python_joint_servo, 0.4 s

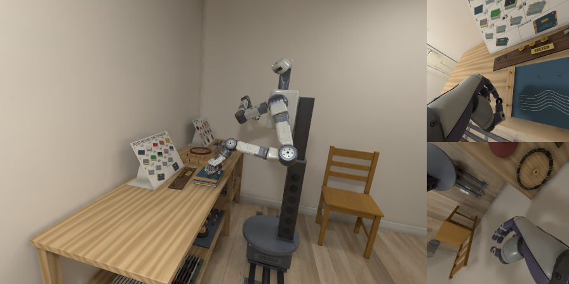R joints 61 3 65 99 84 104 87, 249 -566 335, -94 -3 -35, 34 -24 -91, 13, tips 15 33 124, 24 61 125, 7 61 125, -10 40 66, -21 39 59. L joints -24 36 10 118 10 -68 49, 390 437 76, 0 0 -100, -82 -58 0, 5, tips 18 -32 107, 18 -59 108, 6 -45 63, -10 -43 56, -22 -42 51. Torso joints 799. Base. Camera 41 1584 590, 29 -92 -25, -95 -31 5
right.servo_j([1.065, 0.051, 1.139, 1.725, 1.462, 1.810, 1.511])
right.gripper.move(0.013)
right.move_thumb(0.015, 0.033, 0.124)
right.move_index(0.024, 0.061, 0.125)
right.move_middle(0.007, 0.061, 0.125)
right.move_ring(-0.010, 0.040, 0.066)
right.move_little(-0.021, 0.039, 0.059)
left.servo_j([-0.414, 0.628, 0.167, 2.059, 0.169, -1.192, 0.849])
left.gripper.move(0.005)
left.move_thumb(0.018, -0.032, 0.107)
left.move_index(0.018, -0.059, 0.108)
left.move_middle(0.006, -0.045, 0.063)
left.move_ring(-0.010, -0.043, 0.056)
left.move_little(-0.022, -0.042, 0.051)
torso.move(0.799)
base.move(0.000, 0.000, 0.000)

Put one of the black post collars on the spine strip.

right.servo_j([1.065, 0.051, 1.139, 1.726, 1.462, 1.809, 1.510])
right.move_thumb(0.015, 0.032, 0.124)
right.move_little(-0.021, 0.040, 0.059)
left.servo_j([-0.428, 0.625, 0.172, 2.064, 0.168, -1.188, 0.849])
left.gripper.move(0.000)
left.move_thumb(0.018, -0.037, 0.105)
left.move_index(0.019, -0.053, 0.105)
left.move_little(-0.021, -0.042, 0.051)
